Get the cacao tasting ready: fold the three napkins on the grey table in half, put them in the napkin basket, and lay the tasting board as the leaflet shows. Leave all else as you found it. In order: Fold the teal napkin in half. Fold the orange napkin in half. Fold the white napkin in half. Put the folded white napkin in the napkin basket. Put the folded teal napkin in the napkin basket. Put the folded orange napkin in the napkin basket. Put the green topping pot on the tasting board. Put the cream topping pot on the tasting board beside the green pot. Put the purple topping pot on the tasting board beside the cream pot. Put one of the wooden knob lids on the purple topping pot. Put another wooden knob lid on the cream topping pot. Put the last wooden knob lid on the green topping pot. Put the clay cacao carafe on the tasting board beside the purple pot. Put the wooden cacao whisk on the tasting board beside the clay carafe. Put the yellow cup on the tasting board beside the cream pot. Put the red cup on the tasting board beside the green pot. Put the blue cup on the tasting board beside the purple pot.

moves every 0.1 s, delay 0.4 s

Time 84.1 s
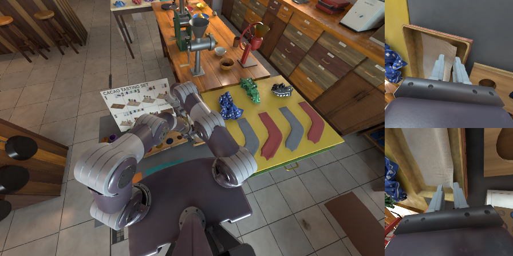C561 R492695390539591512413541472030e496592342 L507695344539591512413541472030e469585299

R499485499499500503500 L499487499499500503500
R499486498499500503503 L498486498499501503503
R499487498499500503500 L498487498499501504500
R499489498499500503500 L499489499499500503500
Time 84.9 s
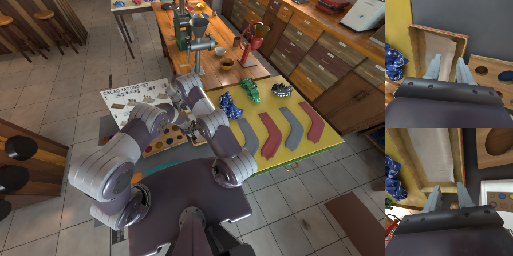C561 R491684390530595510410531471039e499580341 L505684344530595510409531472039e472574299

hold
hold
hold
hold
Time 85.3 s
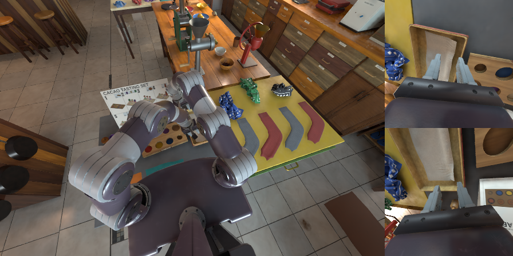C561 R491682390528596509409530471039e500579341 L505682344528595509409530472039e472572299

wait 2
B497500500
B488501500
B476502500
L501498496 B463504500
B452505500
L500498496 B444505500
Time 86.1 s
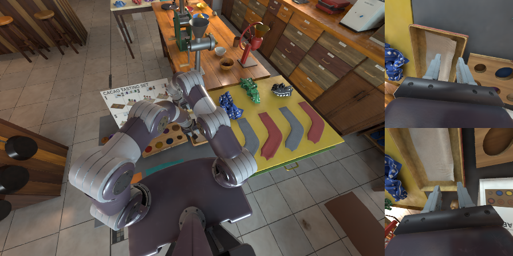C561 R491683389528595509409530471039e500579339 L506682343528595509409530471039e473572297

B439505500
B436506499
B436506499
B439506500
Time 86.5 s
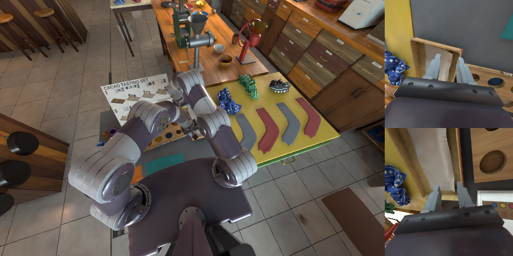C561 R491682389528595509409530471039e501579337 L506682343528596509409530472039e473572295

B445505500
B453505500
B464503500
B476502500
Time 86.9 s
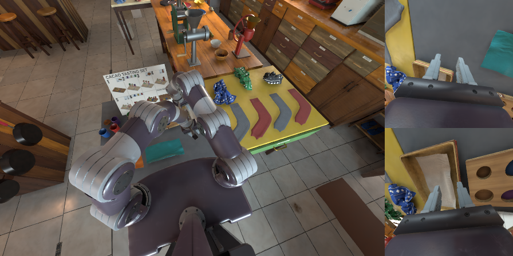C561 R491682390528595509409530471039e500579338 L506682344528596509409530471039e473572296

B489501500
hold
hold
hold
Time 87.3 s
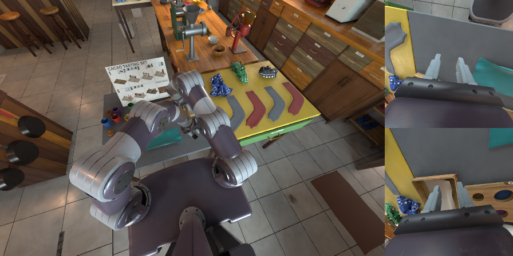C560 R491682391528595509409530471039e500580342 L505682345528595510409530472039e472573300

hold
hold
hold
hold
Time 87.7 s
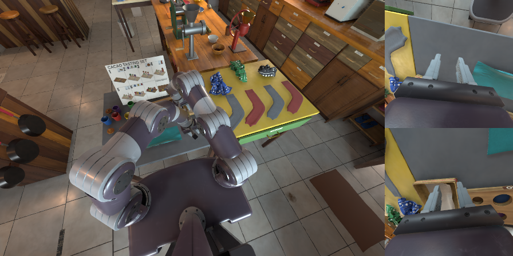C561 R491683390528595508409530470039e500580340 L506682344528595509409530471039e472573298

hold
R499499497500504501503 L493500496500504501503
R498499493500508502504 L485499492500508502500
R498499490500512502500 L477500488499512502500
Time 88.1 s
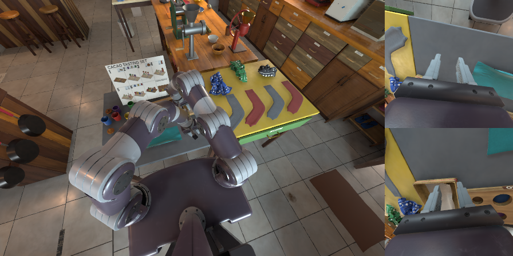C561 R491682390528595509409530471039e500579341 L506682344528595509409530471039e472572299

R497500489500515503500 L472500486499514503500
R497501488499516503500 L469501486499516503500
R497501488499517503500 L469501487500517504500
R497501487500517504500 L469502488500517504500
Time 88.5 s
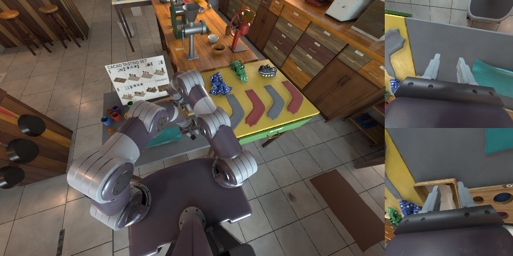C561 R490682388527596506406528480043e500579341 L500682341527596506406528481042e469572298

R497502486500517504500 L469502488500516504500
R496502486500516503500 L469503489500516504500
R496502485500516503500 L469503489500517504500
R496503484501517503500 L469503491501517504500
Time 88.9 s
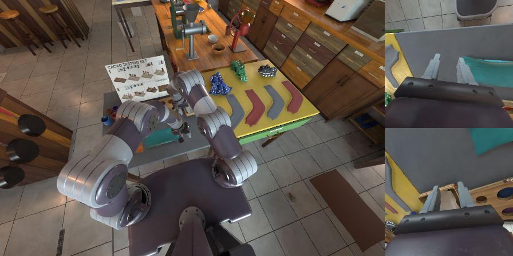C561 R489683384524597500403524501043e501578341 L489683337524597500403524501042e463570297

R496503483501517503500 L469504492501517504500
R496504483501516504500 L469505493501517504500
R495504483501516504500 L470505494501517504500
R495504482501517503500 L471505494502517504500
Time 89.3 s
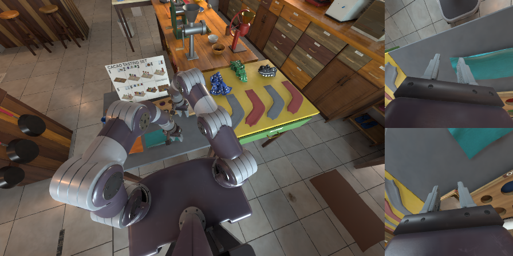C561 R488684378519598495405519525043e501576340 L476684332519598495405520525042e458569297

R495505481501517503500 L471505495502517504500
R494505480502516503500 L471505496502517504500
R494505479502516502500 L471506498502517503500
R493505480502517502500 L472506498502517503500
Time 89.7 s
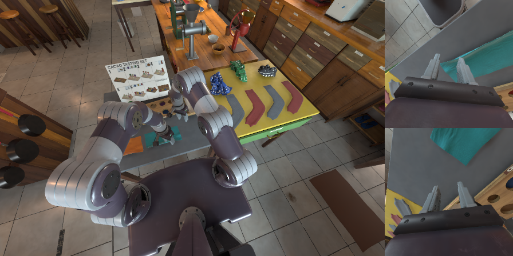C561 R486686371513599493413514548043e500574338 L463686330513599493414515548042e452570297

R492507479502517503500 L474507499503516503500
R492507478502516503500 L475507499503516503500
R492507478502516502500 L475508500503517503500
R491507478503516502500 L475508501503517503500
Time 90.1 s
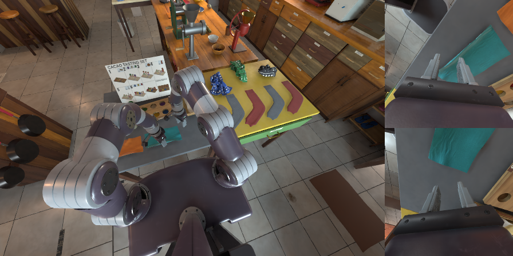C561 R483689363508600494428510568043e498572336 L451689329508599493428511568042e447572298

R490508478503516502500 L476508502503517503500
R491507479502515502500 L479507502503515502500
R492506481502513502500 L483506501503513502500
R494505486501510501500 L487505501502510502500
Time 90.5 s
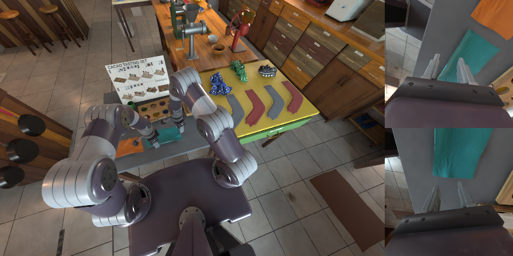C561 R480692354503600496446505584043e495571332 L440692328504600495446506584042e442574298

R496503490501507501500 L492503500501507501500
L496501500501503501500
R500500498
hold
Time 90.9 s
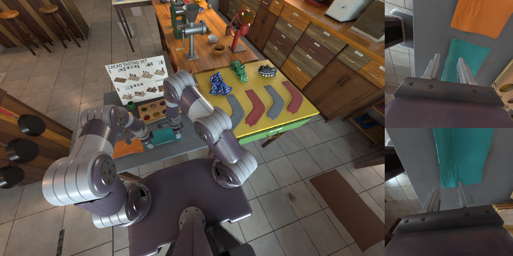C561 R476696346500600499465501594043e491572329 L432696329501600499465501594042e438576299

hold
R501499499
hold
hold
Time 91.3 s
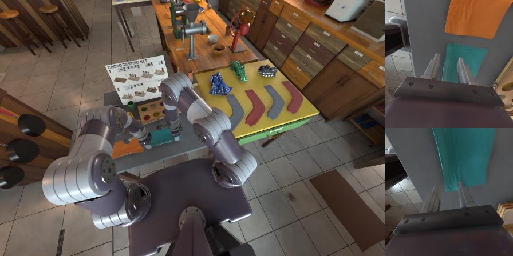C561 R475696344500600500469500595043e490572328 L430696329500600500469500595042e438577299

R502499499
hold
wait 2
R501502499500500500497 L502502499500500500497
R501506497 L502505499500500500492
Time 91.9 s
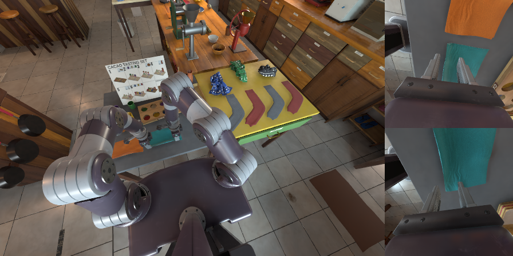C561 R476696344500600500469500595043e490572328 L430696329500600500469500595042e438577299

R501509496500500500494 L501509499
R502511496 L501511498
R502513497 L501512498
R501513498 L501512499501500500500
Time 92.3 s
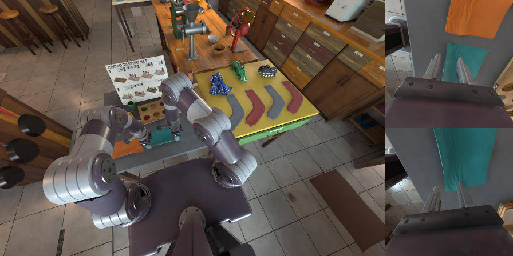C561 R476698343500600500469500595034e490573329 L430698329500600500469500595034e438578299

R501511499 L501512499
R501509499 L501510499
R501507499 L501507500
R500505499 L501504500
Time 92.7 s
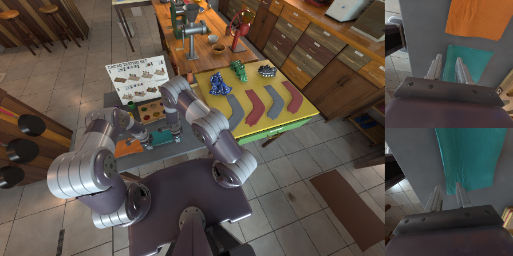C561 R476703343500600500469500595034e488578330 L431703329500600500469500595034e437582301

hold
R501500499 L500500499
hold
hold
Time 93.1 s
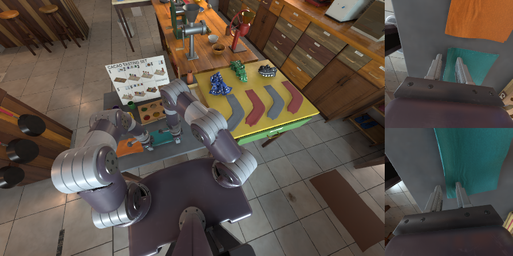C561 R476707342500600500469500595034e488581330 L431707329500600500469500595034e437585302

hold
R501500499 L501500499
R501501499
L501500499
R500500500 L501501499
R500501500
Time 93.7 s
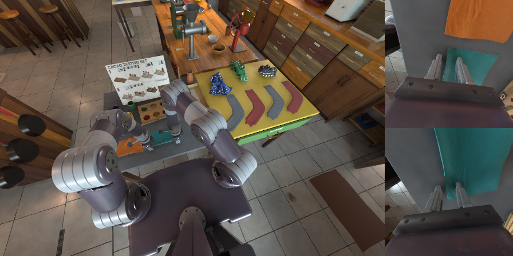C561 R476707342500600500469500595034e488582330 L431707329500600500469500595034e437585302

R501501500501500500494 L501501499500501500494
R500500501 L500501501
R500500502500500500494 L500501502499500500491
R500500503 L500501502
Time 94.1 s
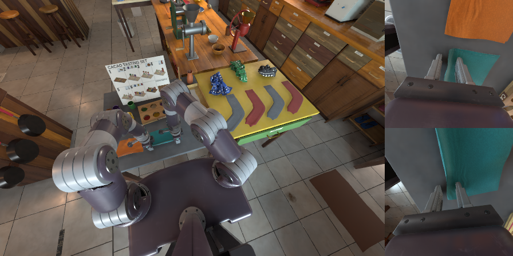C561 R476707343500600500469500595034e487582331 L431707329500600500469500595034e437586302

R499500503500500500491 L500500502500500499493
R499500503 L499500503
R499500503500500500496 L499501503500500500495
R499501503 L499500504
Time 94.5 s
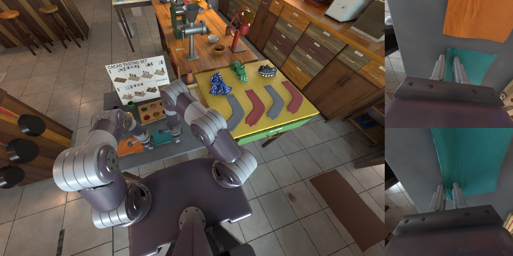C561 R476707344500600500469500595022e487582331 L430707330500600500469500595021e437586303

R499500503500500500495 L499500504500500500497
R499500504 L499501504
R499501504 L499500504
R499501504 L499500503501500500495
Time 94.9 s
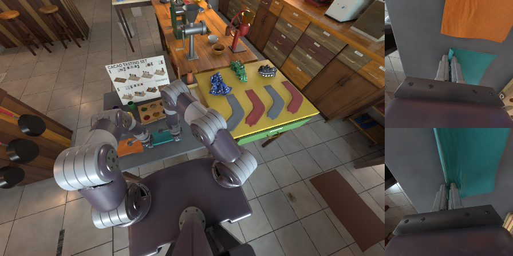C561 R475707345501600500469500595011e487583332 L430707332500600500469500595008e436586304

hold
R500500502
hold
hold
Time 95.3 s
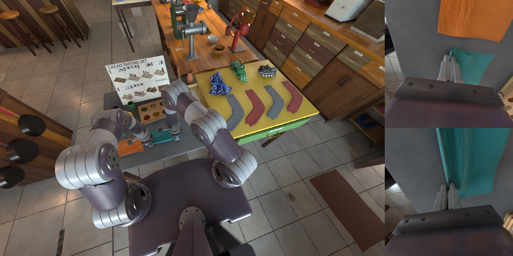C561 R475707346501600500469500595007e488583332 L429707333501600500469500595002e436587304

hold
hold
hold
hold
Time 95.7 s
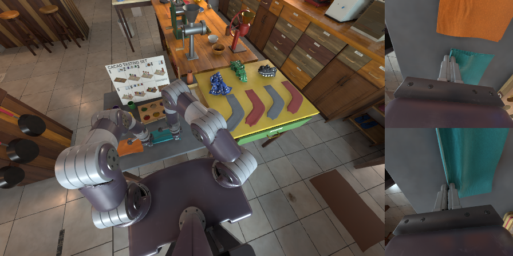C561 R475707347501600500469500595006e488583332 L429707333500600500469500595002e436587304

L500501500
hold
L500500500
hold
hold
hold
L500501500
hold
L500500500
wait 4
L500501500
hold
hold
L500500500
hold
hold
hold
R500500500
hold
hold
R500501500500500500495
L500501499
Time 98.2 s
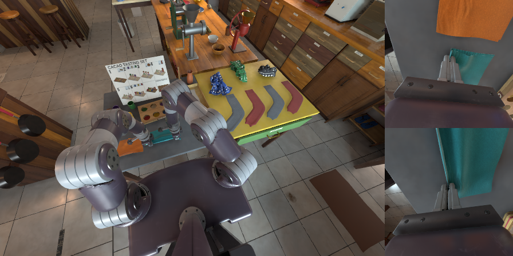C561 R475707347501600500469500595006e488583332 L429707333501600500469500595002e436587304

hold
hold
L500500499
hold
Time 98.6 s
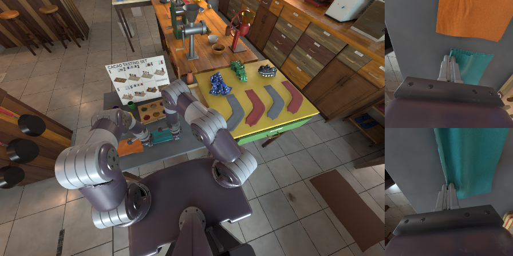C561 R475707346501600500469500595002e488583332 L429707333500600500469500595002e436587304

hold
R500493502 L500493501
R499485505501500501500 L500485503
R498476507 L499477505499500501500
R498470509 L498471507
R498468511 L497468510
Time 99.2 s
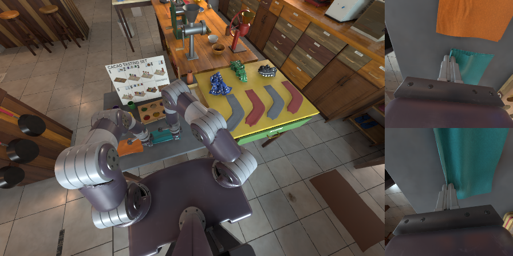C561 R475707347501600500469500595002e488582332 L429707333501600500469500595002e436586304

R497468513 L497469512
R496469514 L497470513
R497470514 L498470513
R503474515500497500500 L504473510499497500500
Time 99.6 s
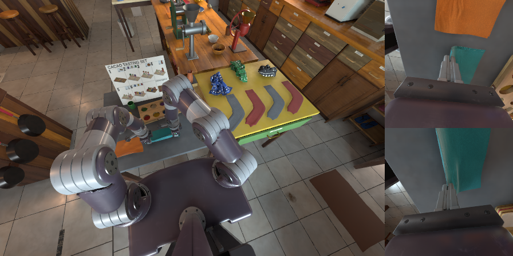C561 R474696350499600501469499595002e492573330 L428697336500600500469500595002e437578301

R509477516499493499500 L513477506499493500500
R516482517498489499500 L522483501499489499500
R520485518498487499500 L529486498498487499500
R522487518498486499500 L532487496498486498500
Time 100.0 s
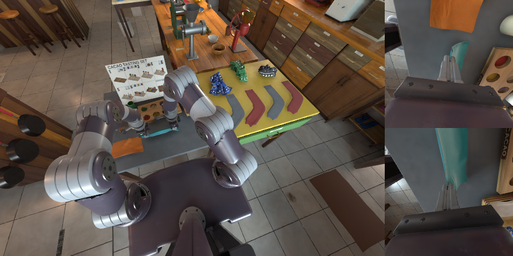C561 R472684356499600501469499595002e496565329 L427684341500600500469500595002e438571300

R521488517499485498500 L533487496498485498500
R520488516499485498500 L533488496498485498500
R519488516499486498500 L533488497497486498500
R519488516498487498500 L533488498498486498500
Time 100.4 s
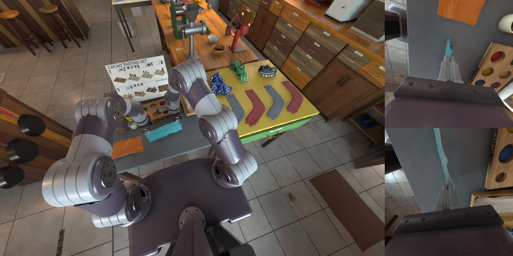C561 R479676364500600498454502589002e502562332 L437677342500600498454502589002e444566298

R518488515498486498500 L533489498498486498500
R518490514499486498500 L533491498498486497500
R517491514499486497500 L534492498498486497500
R516493514499486497500 L534493499499486498500
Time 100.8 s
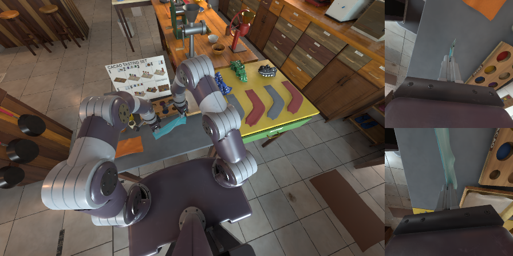C561 R488671372503600496434506575002e507561334 L452671341503600495434506575002e450563297

R516494514499487498500 L535495500499486498500
R516495513500487498500 L535496500499486497500
R516496513500486498500 L535496500499486497500
R515497512500486497500 L534497501499487497500
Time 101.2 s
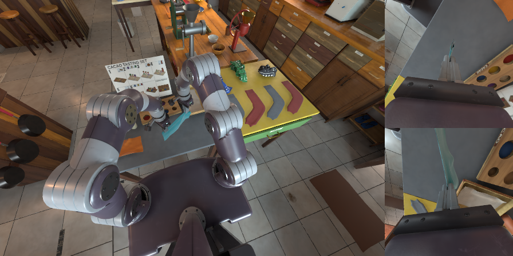C561 R494668378507600494422509561002e511561337 L465668341507600494422509562002e456561296

R514498511500487497500 L534499501499487497500
R514498511500487497500 L535500502499487497500
R513499511500487498500 L535500503499486497500
R514499510500487498500 L534500503499486497500
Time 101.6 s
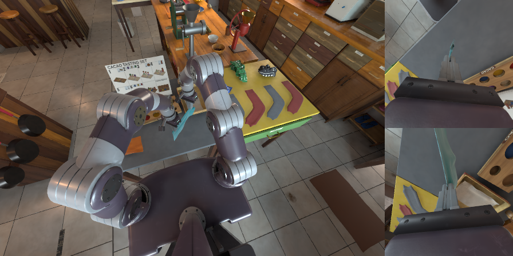C561 R501666384510599495411512544002e514563339 L479666342510599495411512544002e462562296

R513499509500487497500 L534500503500487497500
R513498509500487497500 L534500504500487497500
R512499508501487497500 L534500505500487497500
R512499508501487498500 L534500505500487497500
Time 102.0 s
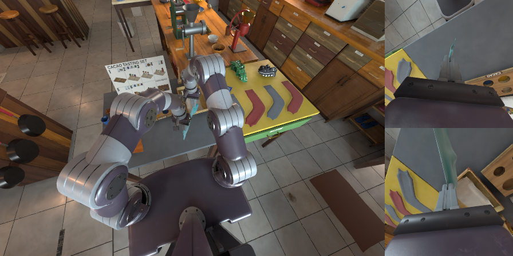C561 R506666389514599496405515526002e516565341 L494666344514599495405515526002e469564298

R512499508500487498500 L534500505500487497500
R512498507500488497500 L534500505500487497500
R512498507501488497500 L533500506500487497500
R512498506501487498500e502500501 L533500507500487497500e515515502
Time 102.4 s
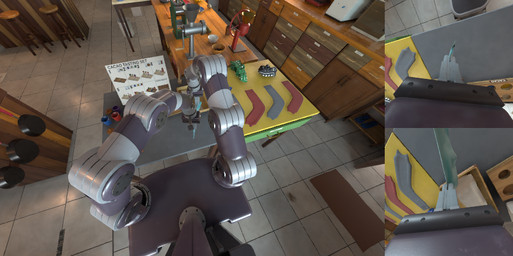C561 R513666394519598500402518505002e518565342 L510666347518598499402518505002e475567299

R512499505501487498500 L532500507500488497500
R510499505502489498500 L529500506501489497500
R509498504501491498500 L525499506501490498500
R506498503501493498500 L520499504500492498500
